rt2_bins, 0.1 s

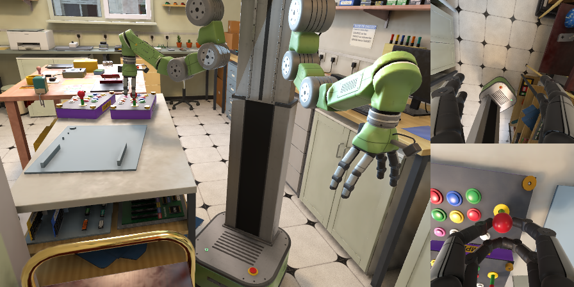R 99 -615 113, 5 -5 -100, 73 68 1, 26, tips 18 -20 146, 18 22 147, -18 5 141, -18 -5 140. L 417 461 139, 0 0 -100, 79 -62 0, 126, tips 18 74 147, 18 -74 147, -18 -74 147, -18 74 147. Base. Camera 1109 442 494, -80 -45 -41, -50 86 3

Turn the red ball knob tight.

0 126 127 128 127 128 91 232 128 128 128 128 128 129 128 129 129 128 128 128 128 128 128 128 128 128 0 128 128 128 128 128 128 128 128 128 128 128 128 128 128 128
